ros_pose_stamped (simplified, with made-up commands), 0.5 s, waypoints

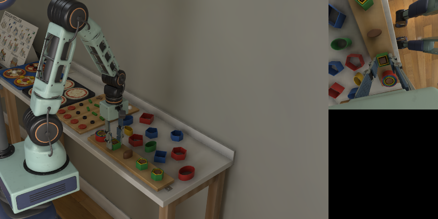R 335 89 45, 0 0 -100, -99 -13 0, 36. Base. Camera -331 -1152 968, 52 71 -48, 82 -57 5
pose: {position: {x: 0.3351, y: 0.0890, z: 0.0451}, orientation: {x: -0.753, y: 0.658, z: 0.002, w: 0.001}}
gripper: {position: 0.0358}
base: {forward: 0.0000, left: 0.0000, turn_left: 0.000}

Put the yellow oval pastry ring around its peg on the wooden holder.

pose: {position: {x: 0.3351, y: 0.0890, z: 0.0453}, orientation: {x: -0.753, y: 0.658, z: 0.002, w: 0.001}}
gripper: {position: 0.0508}
base: {forward: 0.0000, left: 0.0002, turn_left: 0.000}
